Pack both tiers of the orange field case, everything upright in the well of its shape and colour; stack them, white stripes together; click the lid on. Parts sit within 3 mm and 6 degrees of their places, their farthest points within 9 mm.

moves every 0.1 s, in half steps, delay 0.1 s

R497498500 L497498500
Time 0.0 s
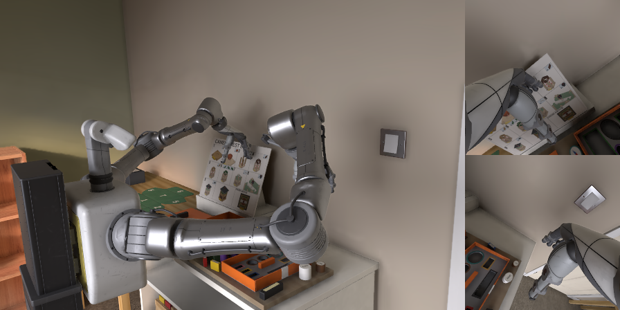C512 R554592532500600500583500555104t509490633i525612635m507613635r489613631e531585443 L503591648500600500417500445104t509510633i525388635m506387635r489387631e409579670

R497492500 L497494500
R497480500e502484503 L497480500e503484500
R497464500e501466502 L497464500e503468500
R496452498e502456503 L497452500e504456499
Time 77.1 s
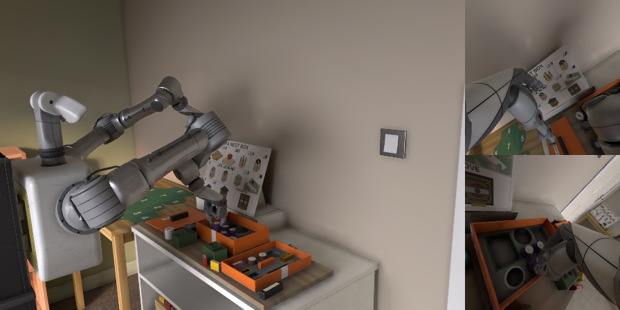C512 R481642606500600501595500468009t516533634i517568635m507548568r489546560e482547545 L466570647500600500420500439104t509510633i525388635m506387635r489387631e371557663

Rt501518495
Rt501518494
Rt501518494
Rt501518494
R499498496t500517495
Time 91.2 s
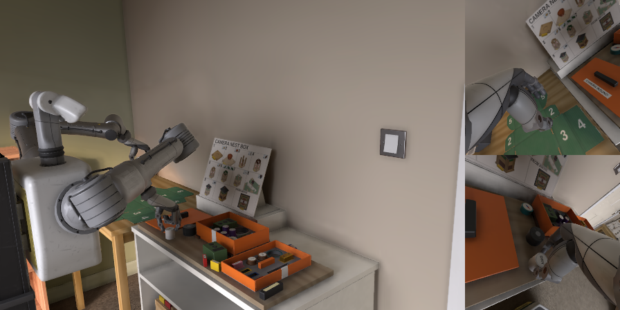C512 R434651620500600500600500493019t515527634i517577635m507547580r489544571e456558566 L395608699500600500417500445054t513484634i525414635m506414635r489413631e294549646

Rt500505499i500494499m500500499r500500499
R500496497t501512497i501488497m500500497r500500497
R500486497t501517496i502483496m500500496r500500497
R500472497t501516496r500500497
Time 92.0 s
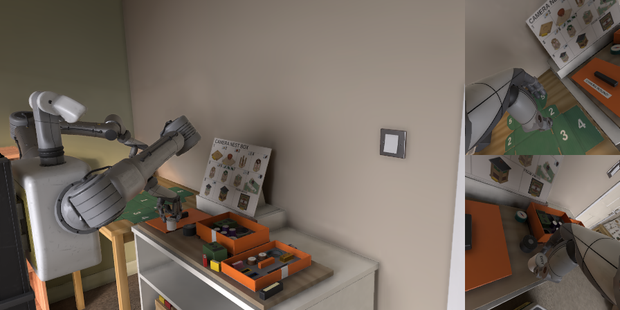C512 R438640620500600500600500490017t515528634i516575635m507547574r489544566e458552563 L395608699500600500417500445054t513484634i525414635m506414635r489413631e294549646

R587448489500524500500t501517495m500500497r500501497
R596462487500526500500t501517495m500500497r500501497
R598476486500528500500t501517495m500500497
R595488486500528500500t501517496m500501497r500501498
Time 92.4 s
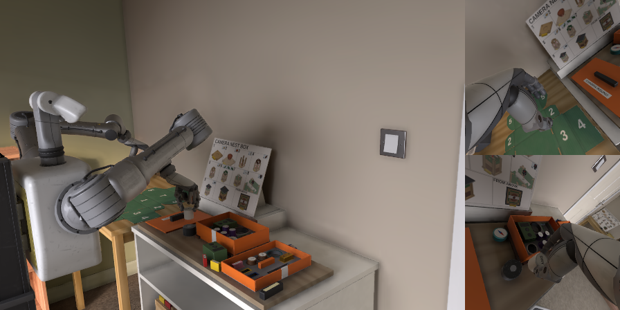C512 R457630618500600500596500472016t515528634i516575635m507547570r489545562e468546556 L395608699500600500417500445054t513484634i525414635m506414635r489413631e294549646

R586514487500524500500t500517496
R570540490499520498500t500517496m500502499r500502499
R540554493500512497500t500517496
R512554496t500517496
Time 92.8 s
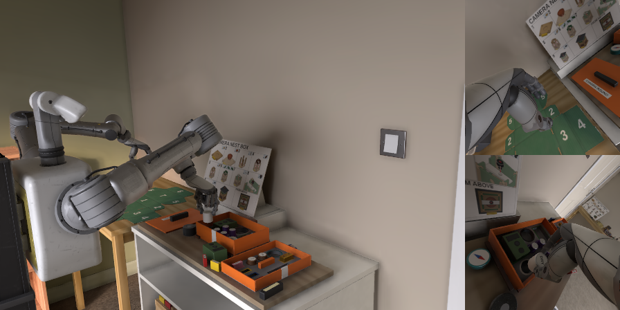C512 R474636616500600500590500456017t515528634i516575635m507548568r489546560e475550552 L395608699500600500417500445054t513484634i525414635m506414635r489413631e294549646

R498540497t500517495
R498524497t500517495
R500510497t500517495
Rt500517496
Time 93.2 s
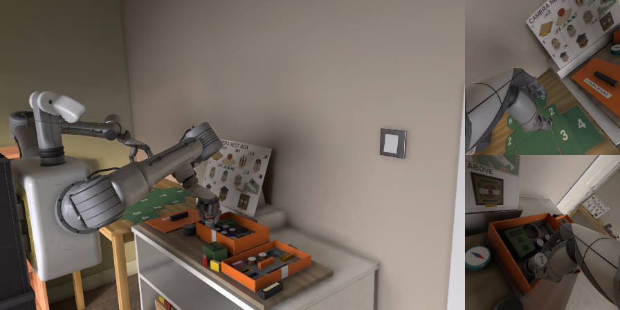C512 R474644616501600500590500456018t515528634i516575635m507549568r489547560e476556554 L395608699500600500417500445054t513484634i525414635m506414635r489413631e294549646

Rt500517496
Rt500517496
Rt500517496
Rt500517495
R499500498t500517495
R498502497500500503500t500517495
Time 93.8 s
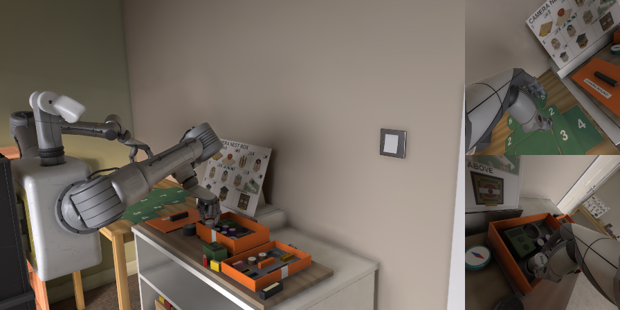C512 R474644616501600500590500456018t515528634i516575635m507549568r489547560e476556554 L395608699500600500417500445054t513484634i525414635m506414635r489413631e294549646

R498504497501500504500t500517496
R500504497502500503500t500517496
R500506497t500517496
R499508496t500517495
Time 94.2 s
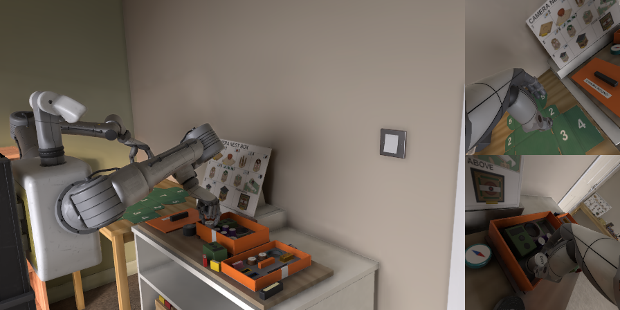C512 R474645616499600501590502456018t515528634i516575635m507549568r489547560e477557553 L395608699500600500417500445054t513484634i525414635m506414635r489413631e294549646

R498508497t500517495
R499504498t499517495
Rt499517496
Rt499517496
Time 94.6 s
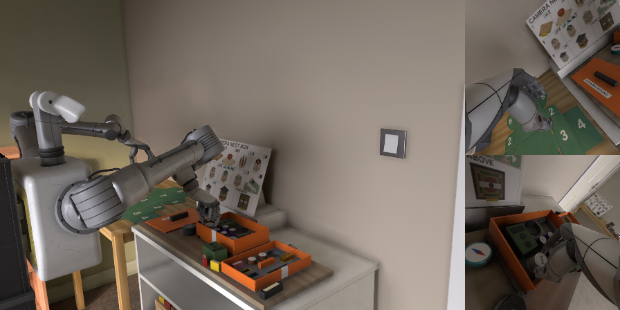C512 R474647616498600501590502456018t515528634i516575635m507549568r489547560e477558554 L395608699500600500417500445054t513484634i525414635m506414635r489413631e294549646

Rt499517496
R500500497t499517495
R500506497t499517495
R499512496t500513497i502488497
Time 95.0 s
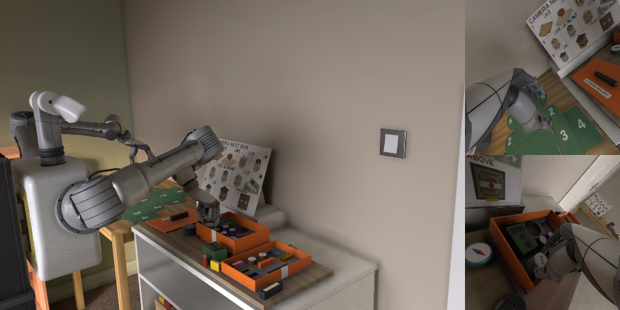C512 R474647616498600501590502456018t515528634i516575635m507549568r489547560e477559554 L395608699500600500417500445054t513484634i525414635m506414635r489413631e294549646

R499512496t500504499i501496499
R500510497t500499500i500501500
R500506497
Rt500499500
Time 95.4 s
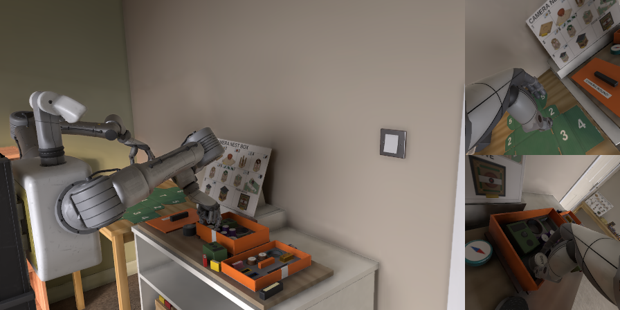C512 R474650616498600501590502456019t515527634i517576635m507549568r489547560e477560554 L395608699500600500417500445054t513484634i525414635m506414635r489413631e294549646

Rt500499500i500501500
R502498496t500497500i500503500
Rt499496500i500505500
R502496496i500503500
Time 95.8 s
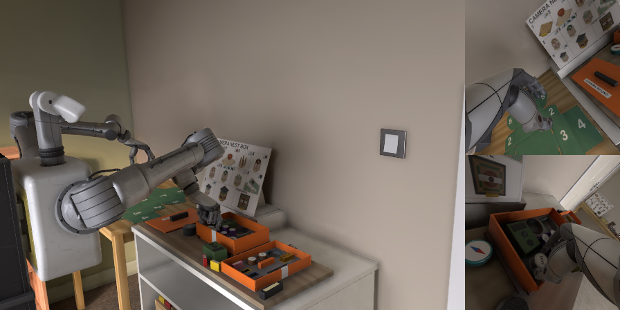C512 R474650616498600501590502456023t514524634i516578635m507549568r489547560e477561554 L395608699500600500417500445054t513484634i525414635m506414635r489413631e294549646

R500492497t500497500i500501500m500499503r500499503
R499488496i500499500m500499506r500499505
R499480496m500500506r500499506
R499470496m500500507r500499506
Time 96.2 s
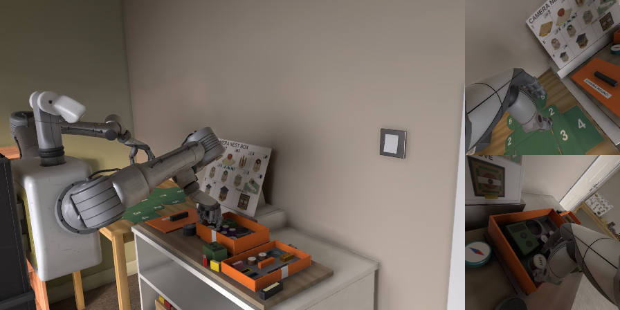C512 R475649615498600501590502456027t514521634i516580635m507548572r489546564e477560554 L395608699500600500417500445054t513484634i525414635m506414635r489413631e294549646

R500454490500496500500m500499506r500499505
R503446478500488500500t500502500i500499500m500499505r500498505
R508458444500468500500t501505500i500496500
R511476412500450500500t502508500i500492500
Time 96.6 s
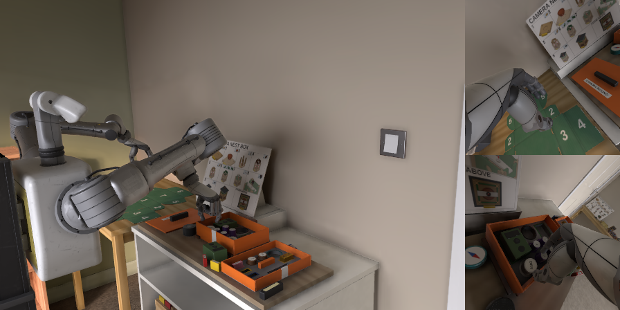C512 R475640613499600501591502459026t514521634i517580635m507547579r489544570e479553550 L395608699500600500417500445054t513484634i525414635m506414635r489413631e294549646

R513490395500444500500t502510500i500490500
R512498393498442501500t500503499i500497499r500500499
R512506393497442500500t500498500i499500500r500500499
R511508396499442498500t500500501i500499500r499500500
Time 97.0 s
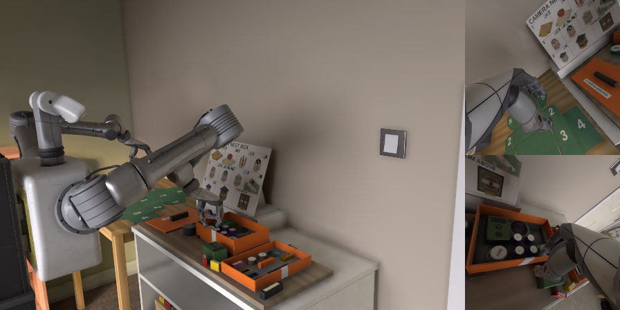C512 R478638590499600501600501504013t515530634i517571635m507547580r489544571e491541531 L395608698500600500417500445054t513484634i525414635m506414635r489413631e294549646

R511510396499442498500t500502501r500500501e541476399
R510514394497442500500t501504500i500496500e538482391
R511518396498444501500t500505498i500495499r501500500e536494382
R512524400500446500500t501511497i501489497m500500497r500500497e532502380
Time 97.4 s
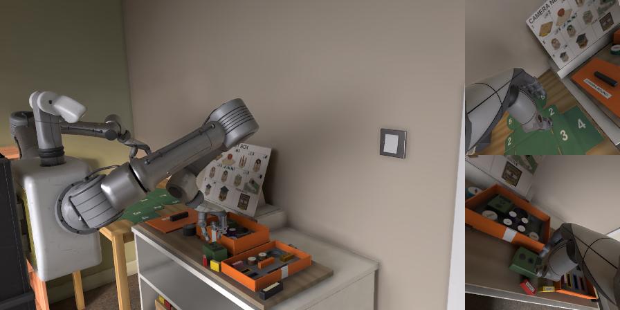C512 R480641568500600500588500547011t515531634i517569635m507547580r489543572e501536508 L395608699500600500417500445054t513484634i525414635m506414635r489413631e294549646

R508526418500456500500t500499500i500501500m499500500r500500499
R504526439500468500500t500503500i501497500m500500499r500500499
R502522466500482500500t500507498i501493498m500500497r500501497
R500518487t501513496i502488496r500500497
